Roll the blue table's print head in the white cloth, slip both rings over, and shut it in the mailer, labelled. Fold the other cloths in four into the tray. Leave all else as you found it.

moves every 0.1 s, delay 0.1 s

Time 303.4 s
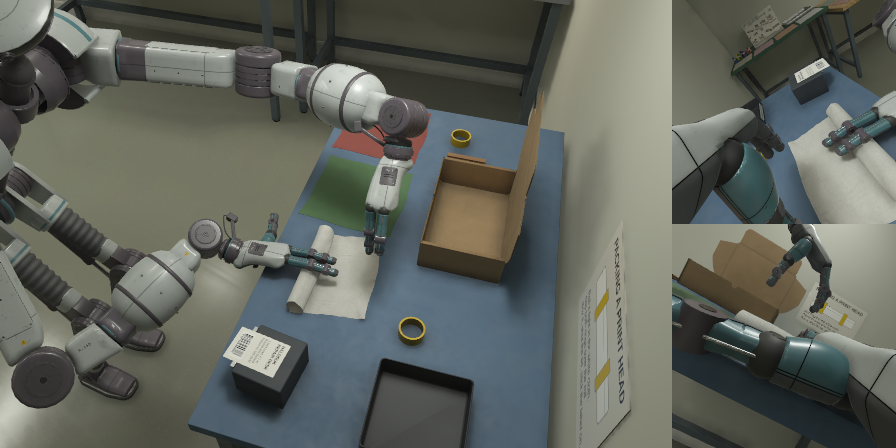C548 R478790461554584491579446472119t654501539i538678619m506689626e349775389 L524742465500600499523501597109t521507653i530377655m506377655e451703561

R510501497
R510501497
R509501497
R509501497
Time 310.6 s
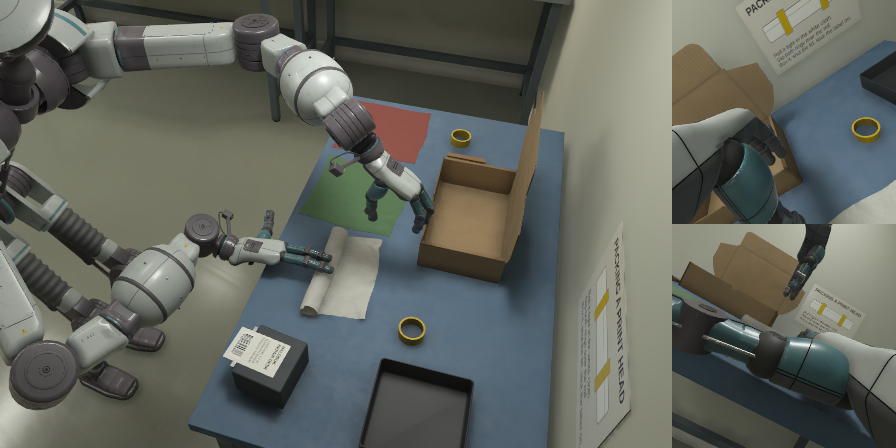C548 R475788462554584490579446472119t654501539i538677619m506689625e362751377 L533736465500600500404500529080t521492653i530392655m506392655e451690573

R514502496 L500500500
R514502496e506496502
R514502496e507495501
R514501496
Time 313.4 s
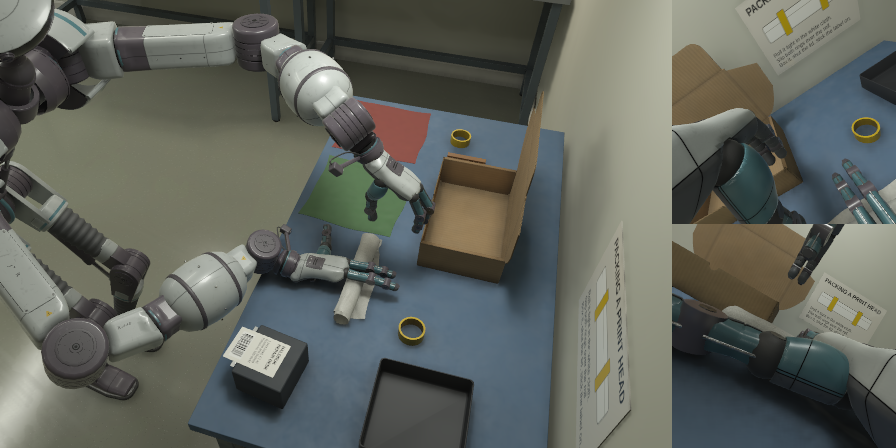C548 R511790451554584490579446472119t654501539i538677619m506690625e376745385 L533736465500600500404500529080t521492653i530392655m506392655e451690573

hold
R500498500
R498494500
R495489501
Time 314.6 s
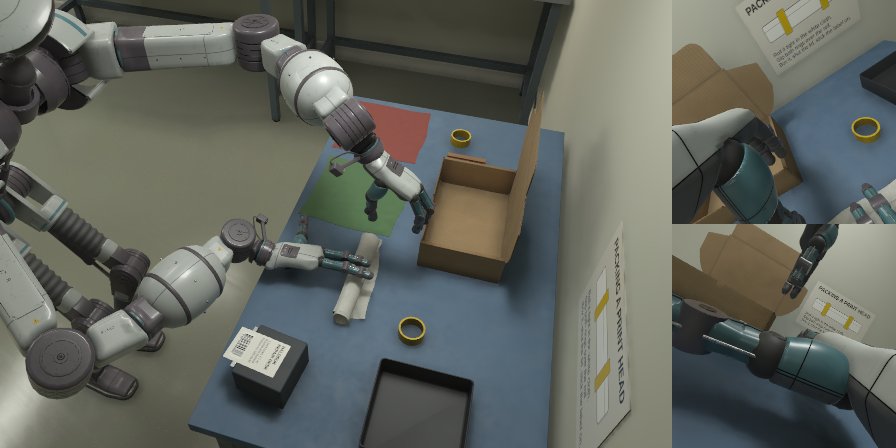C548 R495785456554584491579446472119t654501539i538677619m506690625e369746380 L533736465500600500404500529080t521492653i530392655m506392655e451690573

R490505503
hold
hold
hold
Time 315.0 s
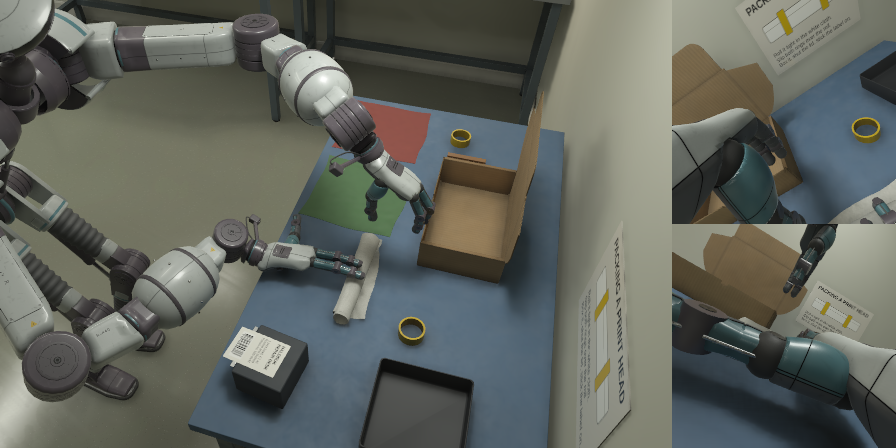C548 R492786457554584490579446472119t654501539i538677619m506690625e368747379 L533736465500600500404500529080t521492653i530392655m506392655e451690573

hold
R500503500
R501505500
R504506499
R508505498
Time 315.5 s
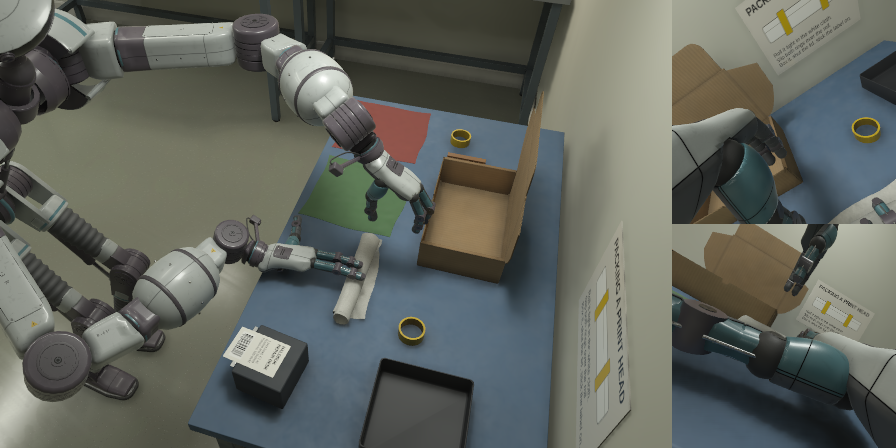C548 R493788457554584490579446472119t654501539i538677619m506690625e368748380 L533736465500600500404500529080t521492653i530392655m506392655e451690573

R511503497
R512502496e506496503
R513501496
R513501496
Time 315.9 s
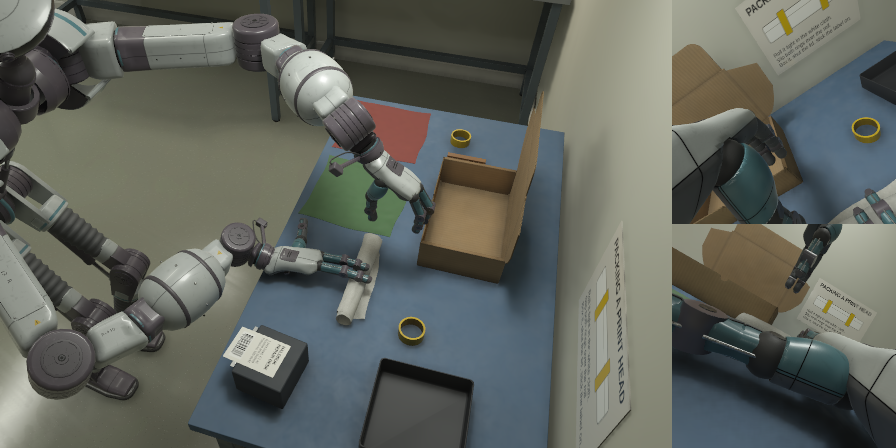C548 R497789455554584490579446472119t654501539i538678619m506690625e370747381 L533736465500600500404500529080t521492653i530392655m506392655e451690573

R513502496
R514501496
R514501496
R513501496
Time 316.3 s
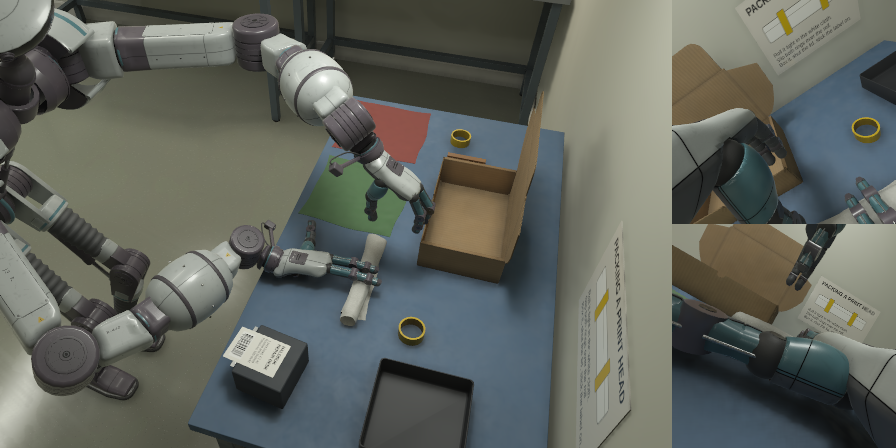C548 R503789454554584490579446472119t654501539i538678618m506690625e372747383 L533736465500600500404500529080t521492653i530392655m506392655e451690573

R513502496e507496503
R513502496
R514501496
R514501496
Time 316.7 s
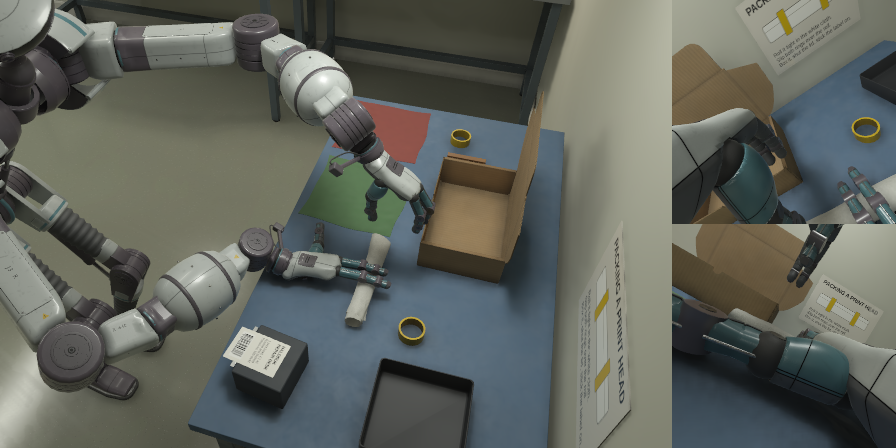C548 R508790452554584490579446472119t654501539i538678618m506690625e375746384 L533736465500600500404500529080t521492653i530392655m506392655e451690573

R514501496
R513501496
R513501496
R513501496e507495504
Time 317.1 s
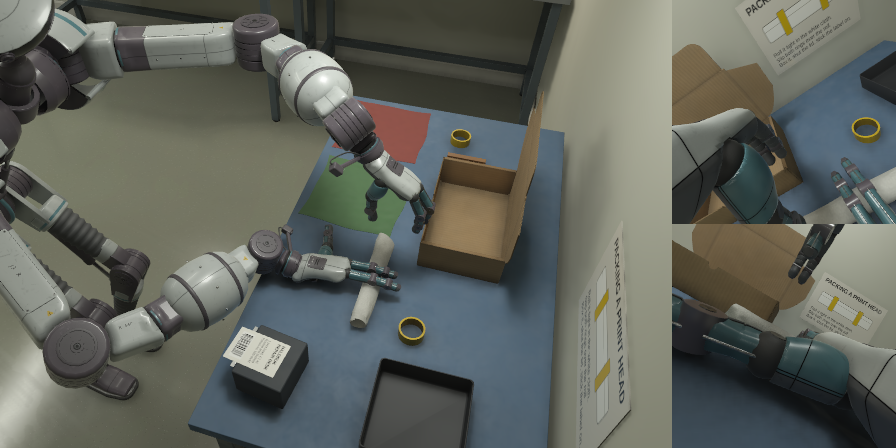C548 R513790451554584491579446472119t654501539i538677619m506690625e377746386 L533736465500600500404500529080t521492653i530392655m506392655e451690573

R514501496
R514501496
R513501496
R513501496
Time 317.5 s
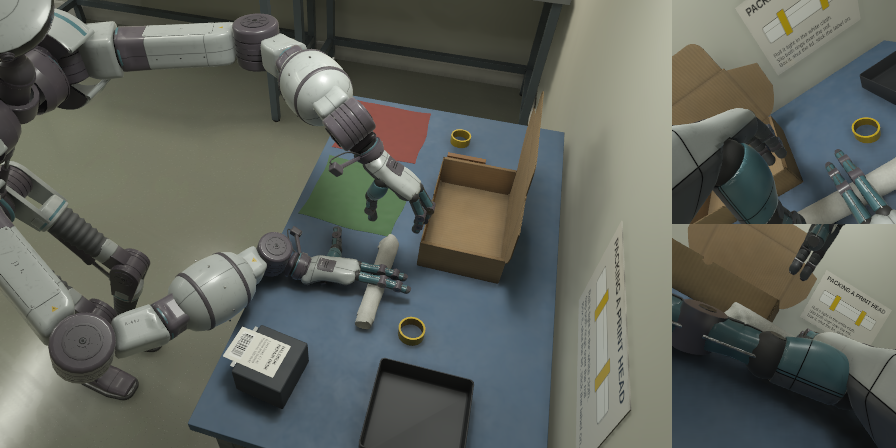C548 R519790449554584490579446472119t654501539i538677619m506690625e379744388 L533736465500600500404500529080t521492653i530392655m506392655e451690573

R514501496
R513501496
R511501496
R508501498
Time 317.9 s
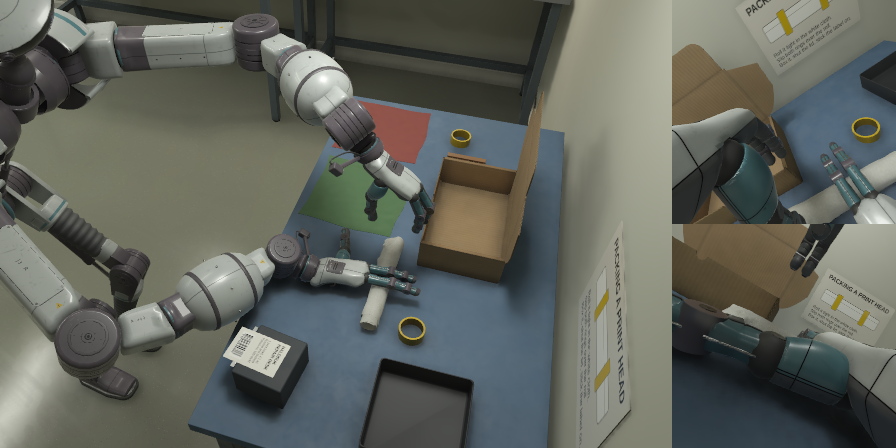C548 R524790447554584491579446472119t654501539i538677619m506690625e382744390 L533736465500600500404500529080t521492653i530392655m506392655e451690573

hold
hold
hold
R500496500e502494498
R500491499
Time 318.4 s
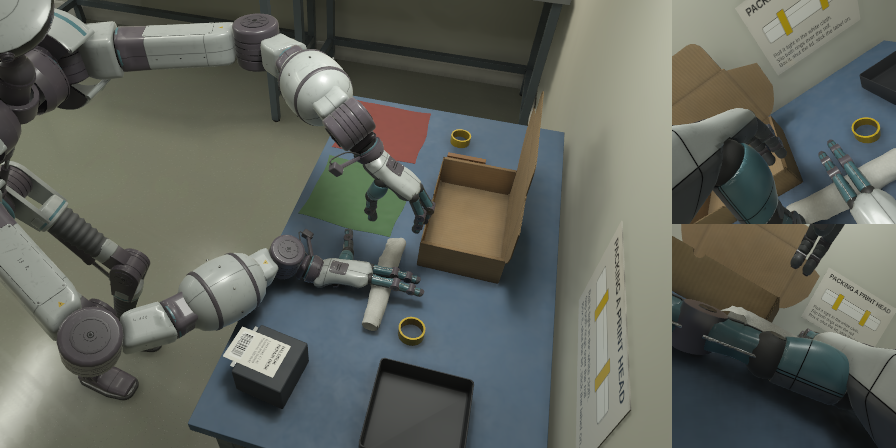C548 R525790447554584491579446472119t654501539i538677619m506690625e382743390 L533736465500600500404500529080t521492653i530392655m506392655e451690573

R499481497500499502500
R498475493500498504500
R499469487501496506500
R499470481501494507500e498467479
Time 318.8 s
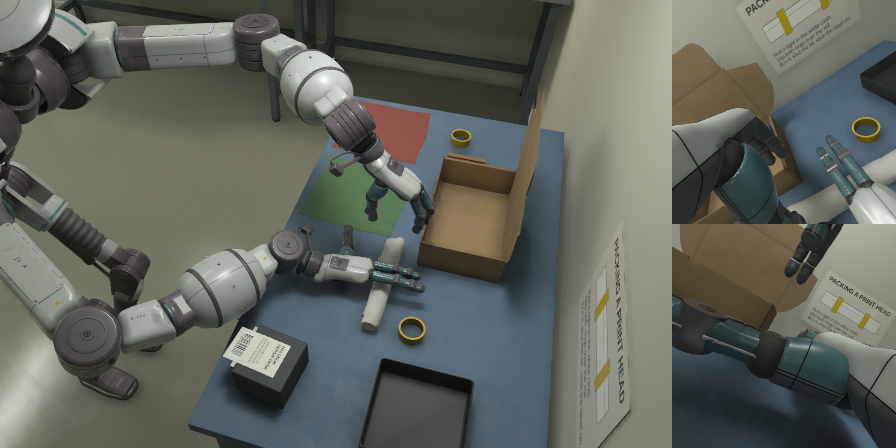C548 R524782446551585491581448473119t654501539i538677619m506690625e382737386 L533736465500600500404500529080t521492653i530392655m506392655e451690573

R500470477502492509500
R500471475502492511500
R500471475502492511500
R500471474502492511500
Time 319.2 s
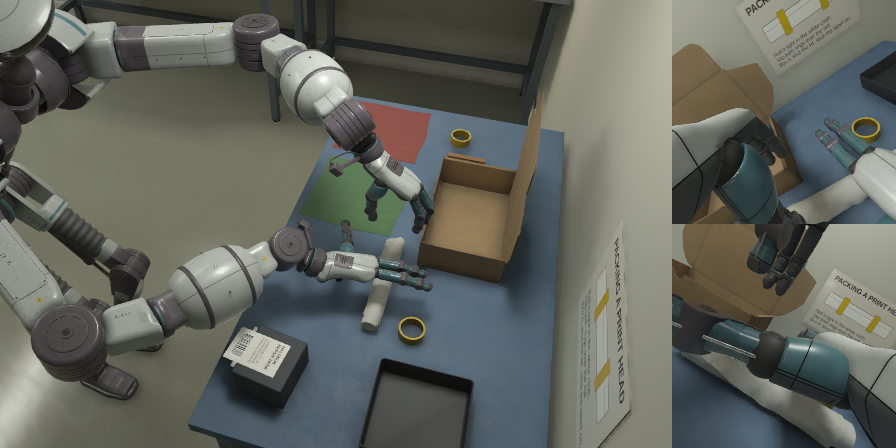C548 R524771437541591498590460481119t654501539i538677619m506690625e381722378 L533736465500600500404500529080t521492653i530392655m506392655e451690573

R501471475502491511500
R503472475502491511500
R507474477500490510500e507463498
R512477478499489510500e510469504
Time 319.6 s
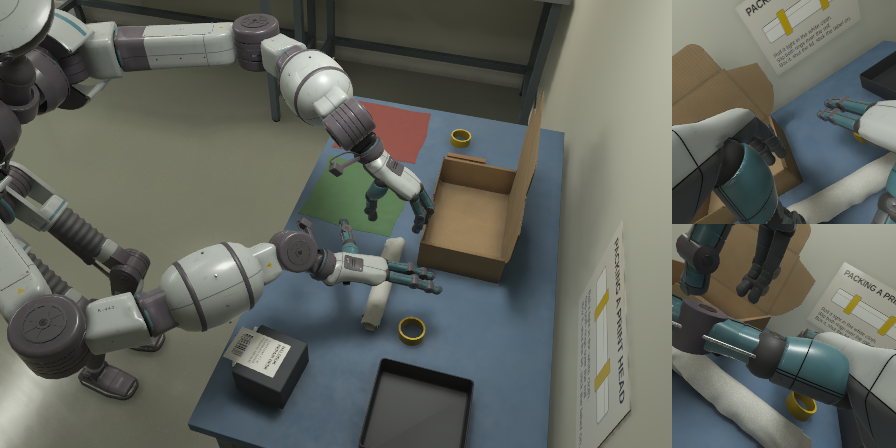C548 R524760428527596504596473493119t654501539i538677619m506690625e381708374 L533736465500600500404500529080t521492653i530392655m506392655e451690573

R518479481497488510500e517475513
R522482483497487510500e523482521
R523483484496487508500
R521486485496488507500
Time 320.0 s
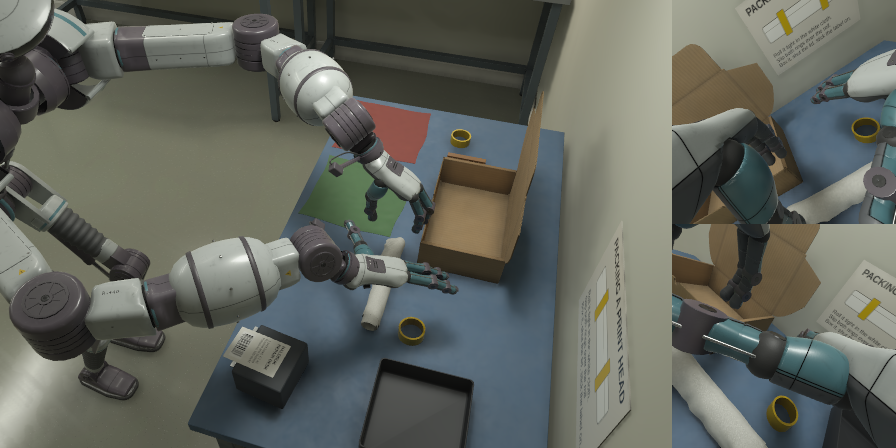C548 R531752420514599504598486511119t654501539i538677619m506690625e389700382 L533736465500600500404500529080t521492653i530392655m506392655e451690573

R516489489497491505500
R511492493498494504500
hold
hold
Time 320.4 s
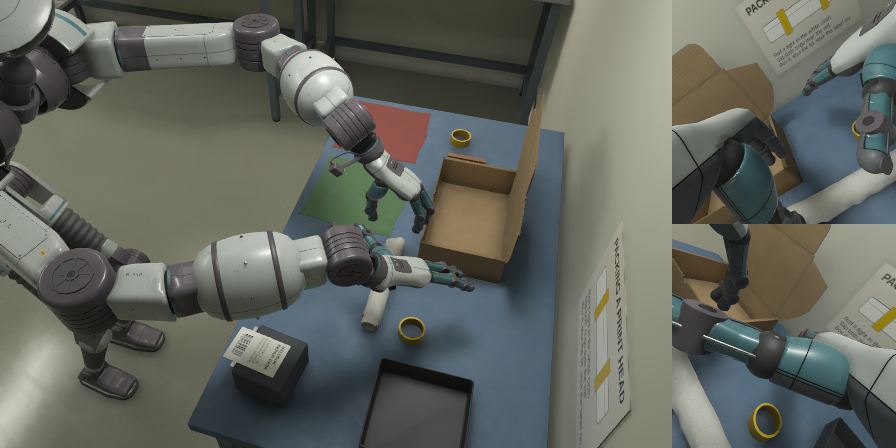C548 R536748416506600503597493523119t654501539i538677619m506690625e396698389 L533736465500600500404500529080t521492653i530392655m506392655e451690573

hold
hold
R500500500
Rt499498506i499498503m500500501
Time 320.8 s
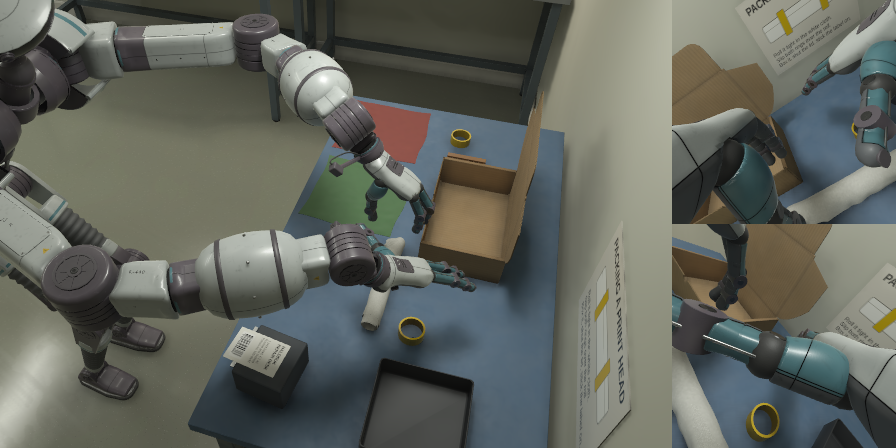C548 R536748416507600502597493523119t654501539i538677619m506690625e396698389 L533736465500600500404500529080t521492653i530392655m506392655e451690573

Rt488487539i497488513m500492508
Rt463479573i495472525m500478519
Rt428481587i494462528m500461524
Rt397495571i495471518m500451519
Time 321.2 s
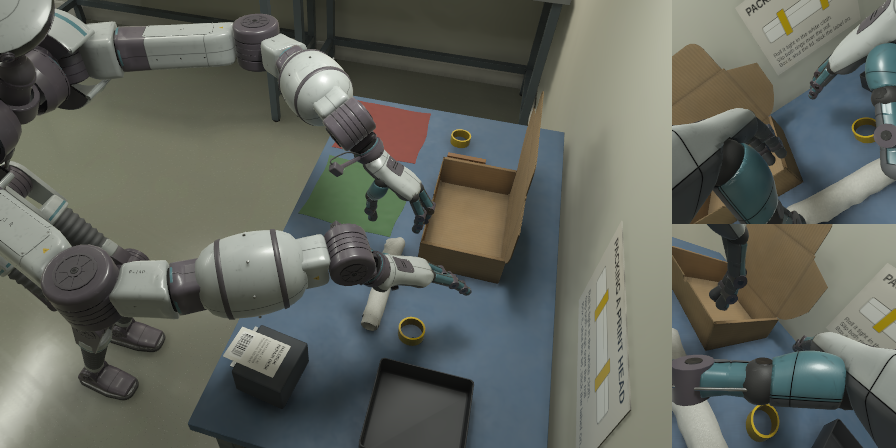C548 R536748416507600502597493523119t618480612i533651643m506667644e396698389 L533736465500600500404500529080t521492653i530392655m506392655e451690573

Rt403506540i497479510m500464510
Rm500481503
hold
Ri500498501
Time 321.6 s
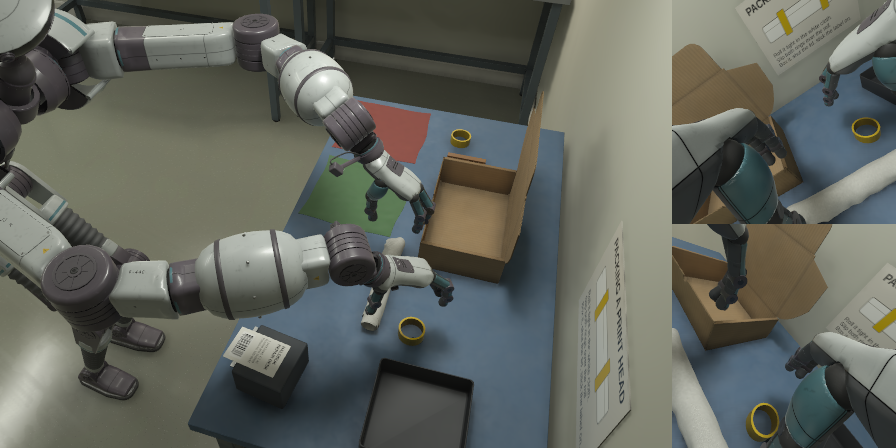C548 R536748416507600502597493523119t522486652i530631653m506631654e396698389 L533736465500600500404500529080t521492653i530392655m506392655e451690573

R501501500500499500500t499504501i500492501m500496500
R502503500t500507501i500488501m500493500
R503505499499498501500t500509501i500487501m500490500
R505508499499496502500t500510500i500490500m500490500
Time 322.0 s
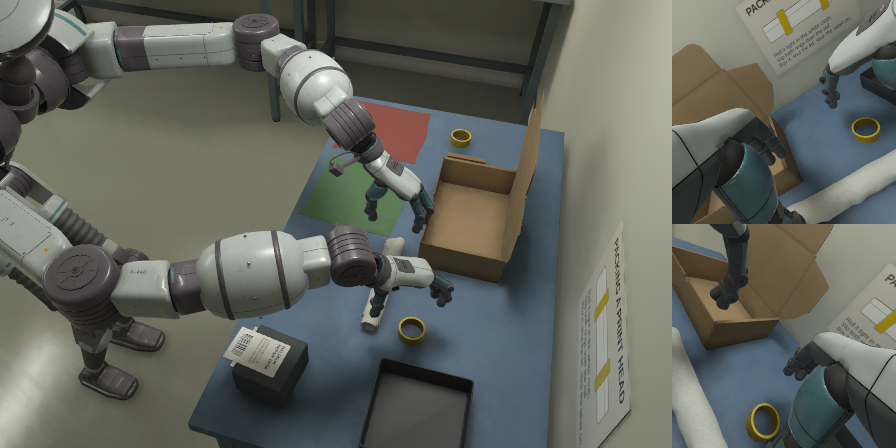C548 R537749416506600502597494524107t522493653i530618654m506623654e397699390 L533736465500600500404500529080t521492653i530392655m506392655e451690573

R507510499499495503500t500510500i500495500m500489500
R508513499499494503500t500511500i500495500m500489500
R509513499499494503500t500506500i500496500m500495500
R508512498499495502500t500502500i500499500m499500500
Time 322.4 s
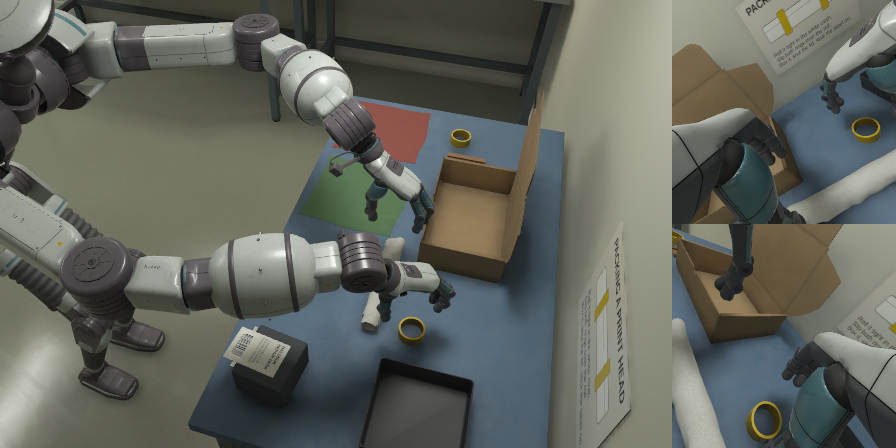C548 R539753415502600501595498532085t522505653i530611655m506611654e402701398 L533736465500600500404500529080t521492653i530392655m506392655e451690573

R506509499499496502500t500506500i500496500m500499500
R504506499t500501500i500499500m500498500
R502503500499498501500t500504500i500497500m500498500
Rt500499500i500501500m500499500
